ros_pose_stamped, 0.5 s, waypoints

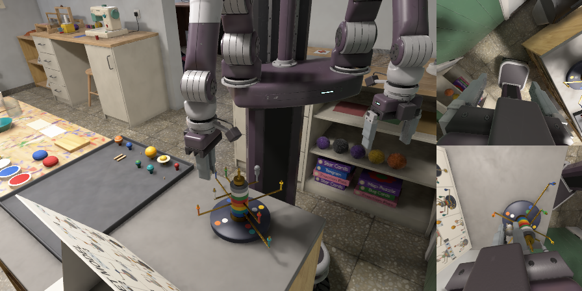R 382 -346 183, 0 0 -100, -82 57 0, 18. L 396 119 218, 0 0 -100, 0 -100 0, 94. Base. Camera 990 -377 621, -85 9 -51, 14 99 -6
right_pose: {position: {x: 0.3823, y: -0.3456, z: 0.1835}, orientation: {x: -0.463, y: 0.887, z: 0.001, w: 0.001}}
right_gripper: {position: 0.0179}
left_pose: {position: {x: 0.3957, y: 0.1189, z: 0.2178}, orientation: {x: -1.000, y: 0.000, z: 0.001, w: 0.001}}
left_gripper: {position: 0.0940}
base: {forward: 0.0000, left: 0.0000, turn_left: 0.000}

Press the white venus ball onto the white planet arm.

right_pose: {position: {x: 0.4032, y: -0.3347, z: 0.1737}, orientation: {x: -0.463, y: 0.886, z: 0.001, w: 0.000}}
right_gripper: {position: 0.0000}
left_pose: {position: {x: 0.3961, y: 0.1191, z: 0.2176}, orientation: {x: -1.000, y: 0.000, z: 0.001, w: 0.000}}
